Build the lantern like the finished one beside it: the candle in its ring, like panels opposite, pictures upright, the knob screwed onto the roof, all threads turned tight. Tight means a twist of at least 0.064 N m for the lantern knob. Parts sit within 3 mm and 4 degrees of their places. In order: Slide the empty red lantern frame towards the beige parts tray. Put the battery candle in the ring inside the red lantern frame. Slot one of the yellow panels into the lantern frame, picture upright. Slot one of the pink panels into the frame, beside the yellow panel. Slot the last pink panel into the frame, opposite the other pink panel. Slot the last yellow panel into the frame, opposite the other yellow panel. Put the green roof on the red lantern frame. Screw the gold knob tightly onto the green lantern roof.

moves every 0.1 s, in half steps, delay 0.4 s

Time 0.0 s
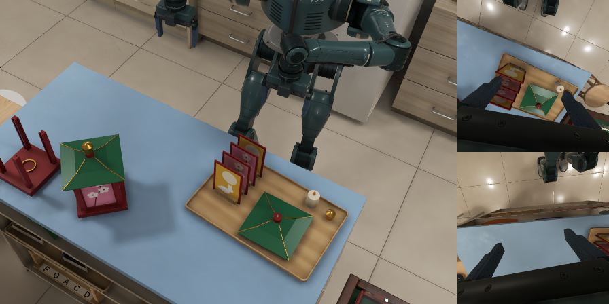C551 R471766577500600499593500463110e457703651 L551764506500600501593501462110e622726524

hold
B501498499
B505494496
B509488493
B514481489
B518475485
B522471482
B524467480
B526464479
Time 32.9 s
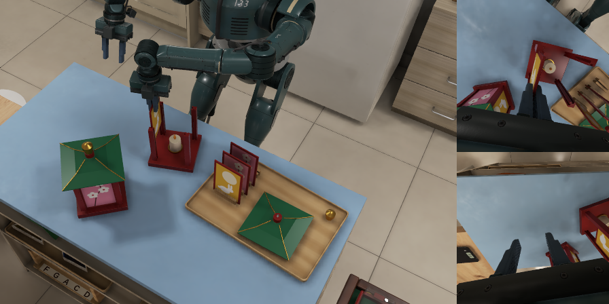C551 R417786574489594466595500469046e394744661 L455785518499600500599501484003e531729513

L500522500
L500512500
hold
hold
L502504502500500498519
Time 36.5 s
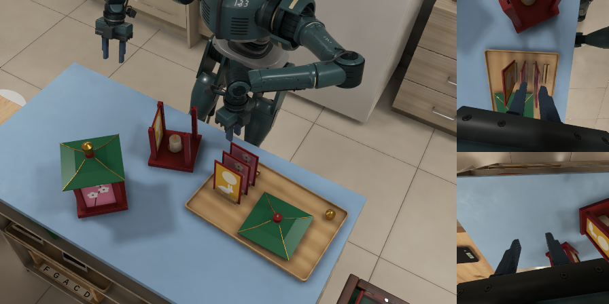C551 R417786574489594466595500469046e394744661 L517784493499600500568501573022e592730509

L504520497
L498510500
hold
hold
hold
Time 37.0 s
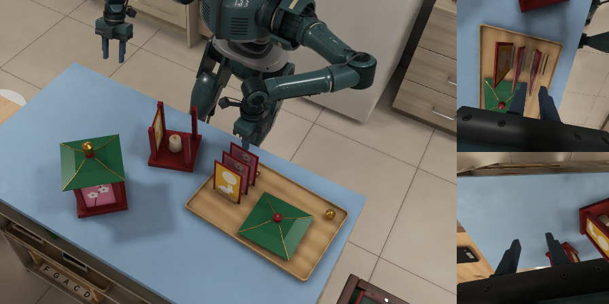C551 R417786574489594466595500469046e394744661 L527789489499600500557501582022e599733512

L500508500
L500518500
L500534500500498500500
L500544500
L500544500
L500536500
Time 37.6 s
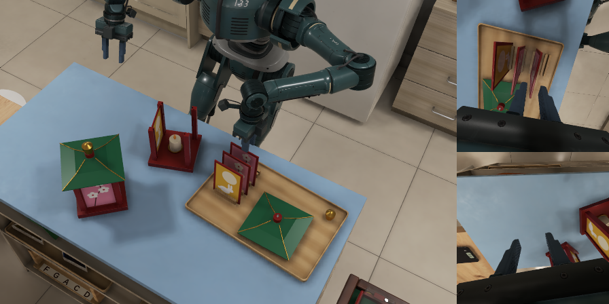C551 R417786574489594466595500469046e394744661 L526790490499600499557501582022e599734512

L500526500
L500520500
hold
hold
L500500500
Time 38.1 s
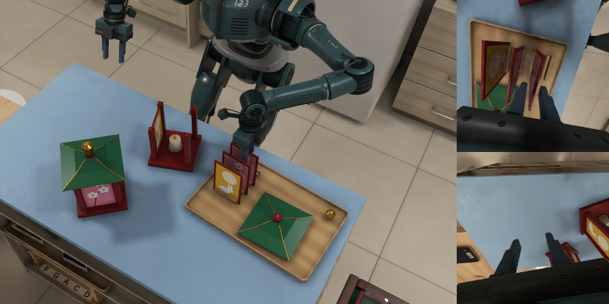C551 R417786574489594466595500469046e394744661 L526800489499600499556501583022e599737511

hold
L500500500500500500478
hold
hold
hold
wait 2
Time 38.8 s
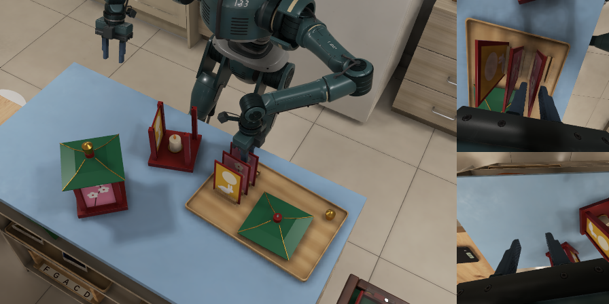C551 R417786574489594466595500469046e394744661 L526803489499600499556501583021e599738511

L500498500
L500490500
L500476500
L500452500
L498430500e499472504
L494408501e495464505
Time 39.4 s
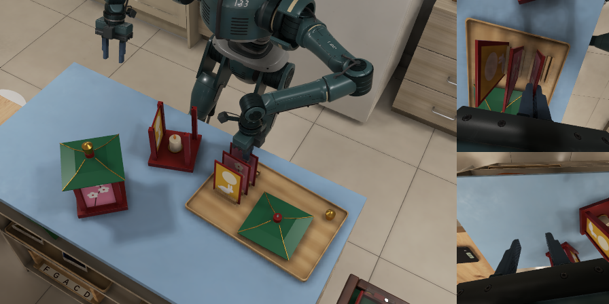C551 R417786574489594466595500469046e394744661 L526803489499600499556501583003e599738511

L488398502e488460504
L479394505
L465396509
L445404514500492500500
L430416518500484500500
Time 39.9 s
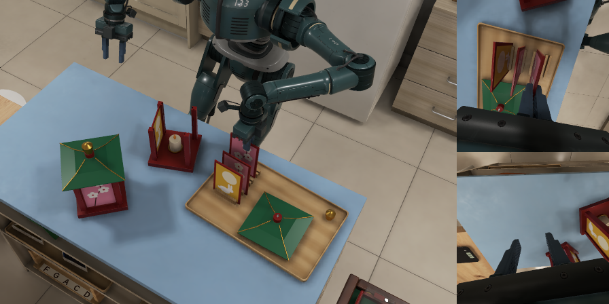C551 R417786574489594466595500469046e394744661 L526788490499600499556501583003e599733512

L416432522500478500500
L409444525500474500500e411452501
L401456529500472500500e406456506
L397464529500474500500e402464510
L395470527500476502500e399472515
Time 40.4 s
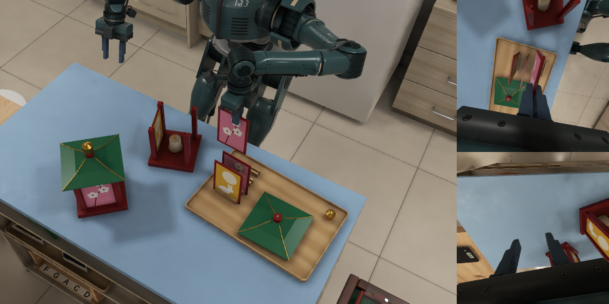C551 R417786574489594466595500469046e394744661 L515763492499600499552501585003e587722511

L397474527500476502500e398478519
L405482526500476502500e408484521
L419496524500478500500
L442524517500486500500
L463546509
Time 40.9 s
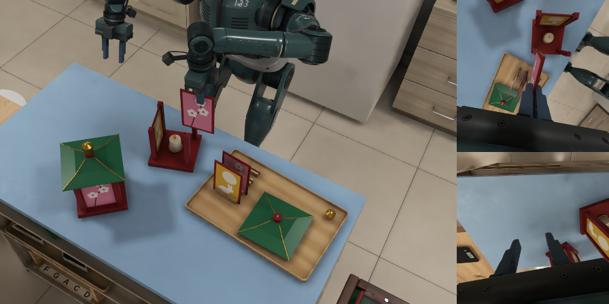C551 R417786574489594466595500469046e394744661 L489751499500600500531500595003e562712512

L484548502
L494534501
L500518502
hold
hold
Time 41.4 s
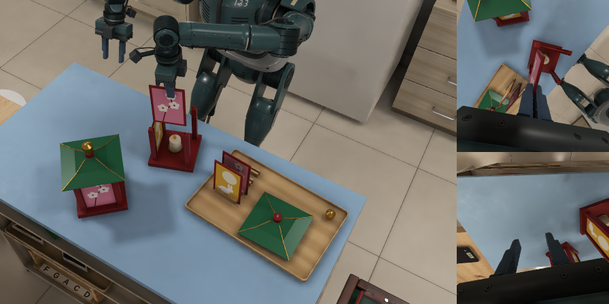C551 R417786574489594466595500469046e394744661 L471754504500600500516499599003e544711515

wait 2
L500504498
L498512498500500498500
L498518500
L498520500
L500520500
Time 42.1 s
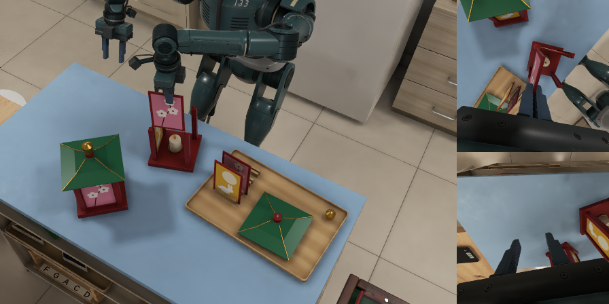C551 R417786574489594466595500469046e394744661 L470758505500600501517500599003e544713514

L502516500
hold
L500502500
hold
hold
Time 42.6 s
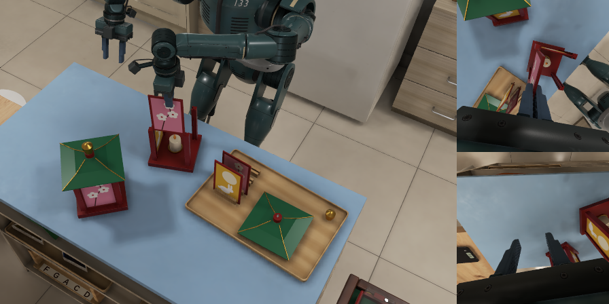C551 R417786574489594466595500469046e394744661 L469763505501600500517500599003e544715513

L500510502
L500524502
L500548500
L500568500
L500584500
L500588500e501528490
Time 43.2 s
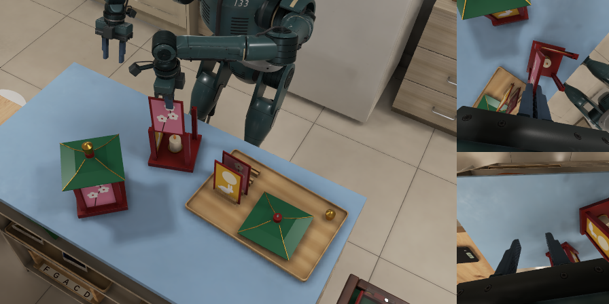C551 R417786574489594466595500469046e394744661 L470764505501600500517500599003e544716513

L500588500e499530490
L500582500
L500568500
L500550500
L500534502
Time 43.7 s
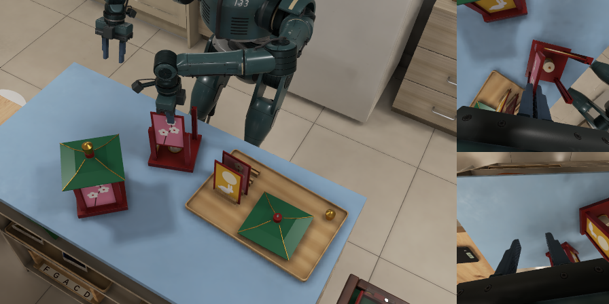C551 R417786574489594466595500469046e394744661 L470782505501600500516499599003e544723510

L500524500
L500512500
hold
hold
L500502500500500500519
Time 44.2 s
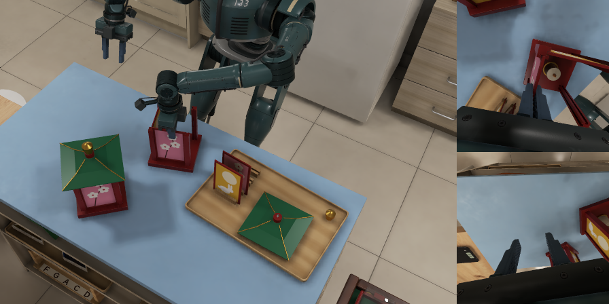C551 R417786574489594466595500469046e394744661 L470798505501600500516500599003e543730508

hold
hold
hold
L500498500
L500488500
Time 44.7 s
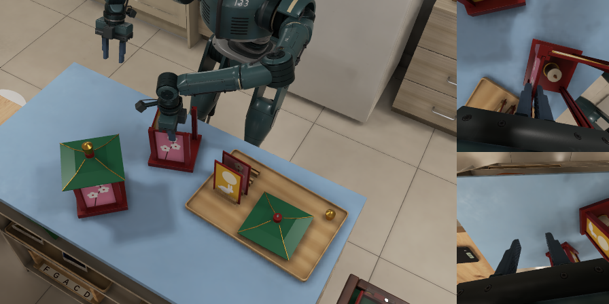C551 R417786574489594466595500469046e394744661 L470799505500600500516500599012e543730508

L500476500
L502454500
L506440497500502500500
L521440489500506500500
L542456480500510500500
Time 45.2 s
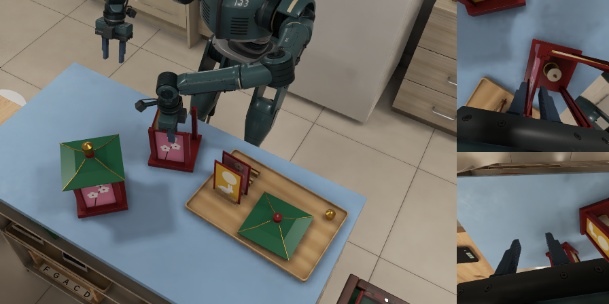C551 R417786574489594466595500469046e394744661 L470798505500600500516500599022e543730508

L568474468500516500500
L587488457500522500500
L598496451500524500500e594500490
L602496451500526500500
L600496453500526500500
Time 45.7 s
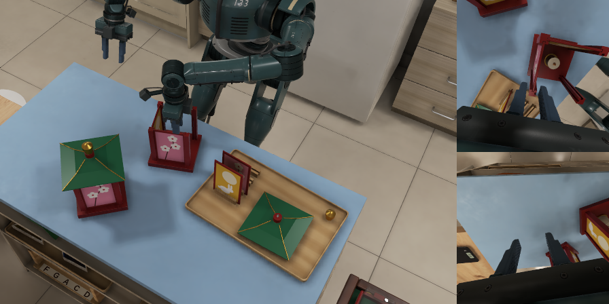C551 R417786574489594466595500469046e394744661 L476785502500600500522500598022e549725508

L600496453500524498500
L598496451500524498500
L592498454500524500500
L572512465500518500500
L547524479500512500500
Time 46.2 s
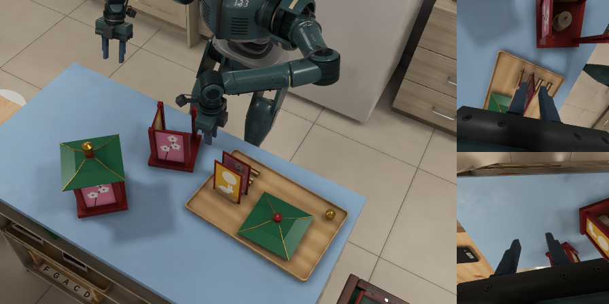C551 R417786574489594466595500469046e394744661 L501784490499600500543501590022e573725506

L523530489
L508528497e506504501
L500518500
hold
hold
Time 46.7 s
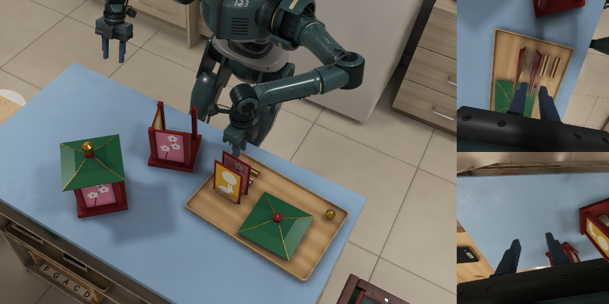C551 R417786574489594466595500469046e394744661 L520787481499600500557501582022e590730509

hold
L500508500
L500518502
L500534502
L500546500
L500544500
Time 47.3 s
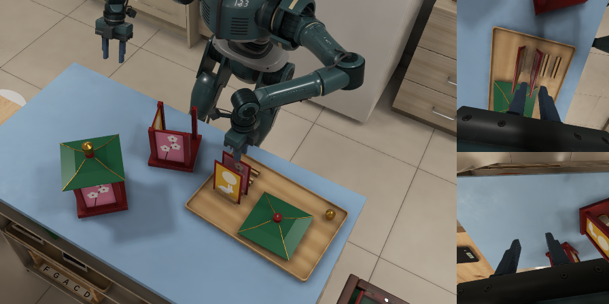C551 R417786574489594466595500469046e394744661 L520790481499600499557501582022e591731509

L500536500
L500526500500500500500
L500520500
L500510500
L500504500
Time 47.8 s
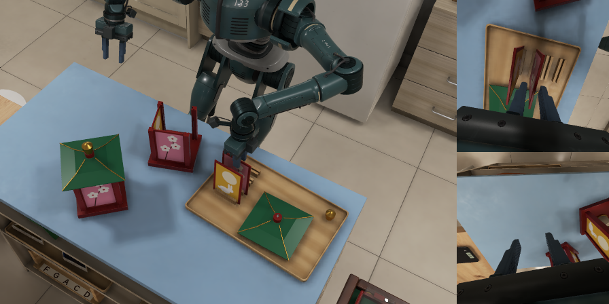C551 R417786574489594466595500469046e394744661 L520799481499600500557501582022e591734508

hold
hold
L500500500500500500478
hold
hold
hold
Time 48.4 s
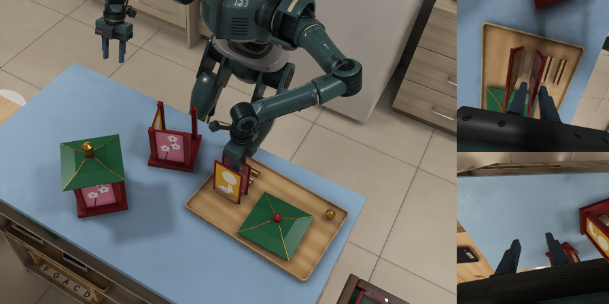C551 R417786574489594466595500469046e394744661 L520803481499600500557501582022e590736508

hold
hold
L500494500
L500484500
L500464500
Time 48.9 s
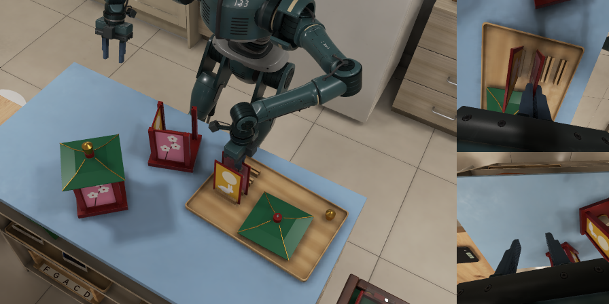C551 R417786574489594466595500469046e394744661 L520803481499600500557501582003e590736508

L498442500
L491424509e495468505
L479414523e489460506
L462416542500494500500
L448430558500484500500
L439444568500478500500
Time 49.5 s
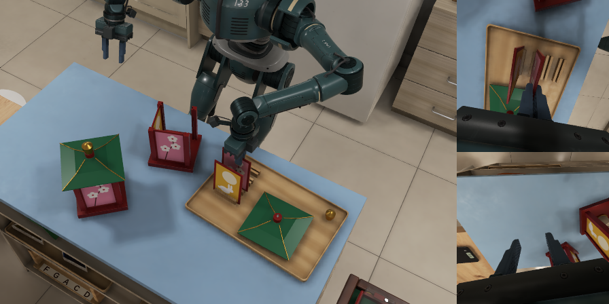C551 R417786574489594466595500469046e394744661 L520796481499600500557501582003e591734508

L436450572502478500500
L434452574502480500500e444458504
L432454575500482500500e439456509
L432454575500482500500e437458511
L434454574500482502500e436462515
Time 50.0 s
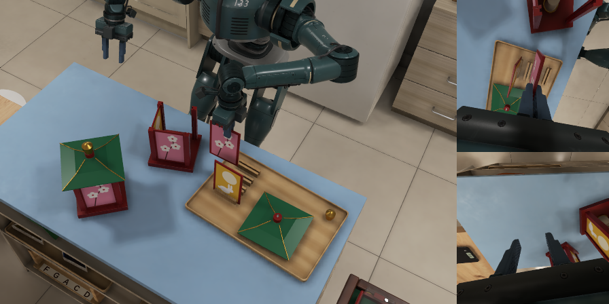C551 R417786574489594466595500469046e394744661 L510776492499600499549501587003e584724509

L434452574500482502500e434460520
L434452574500482500500e431462524
L436454572502482500500e431462528
L441460565502482500500
L453476553500486502500
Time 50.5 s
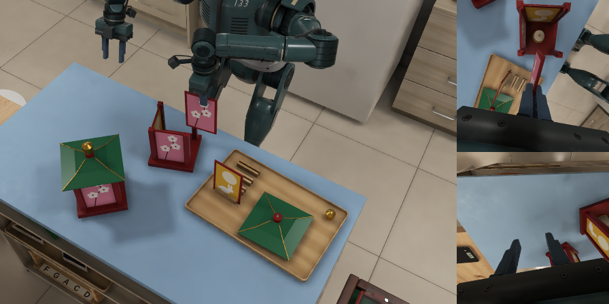C551 R417786574489594466595500469046e394744661 L492764512500600500533500594003e568713511

L467500537500492502500
L481520519
L493528507
L498522502
hold
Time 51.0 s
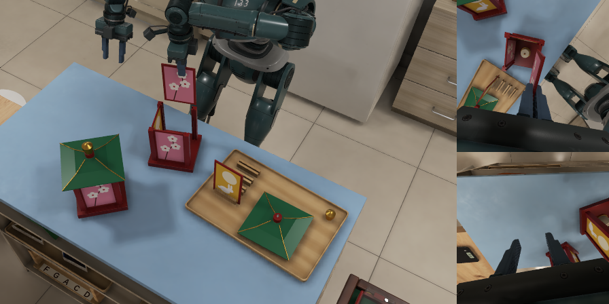C551 R417786574489594466595500469046e394744661 L477754529500600500518500598003e551705517

hold
hold
L502506500500500498500
L502514500
L502520502498500498500
